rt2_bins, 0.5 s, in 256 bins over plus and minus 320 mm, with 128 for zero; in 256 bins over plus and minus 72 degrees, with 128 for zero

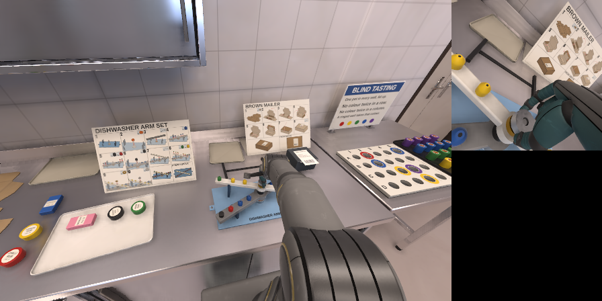R 438 -91 115, 0 0 -100, 94 -35 0, 14, tips 5 20 104, 17 57 105, 5 37 55. Base. Camera 25 141 619, 78 -16 -61, -20 -98 0

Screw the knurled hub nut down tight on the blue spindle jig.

0 129 128 128 128 128 97 254 128 124 129 127 131 130 128 128 127 128 128 128
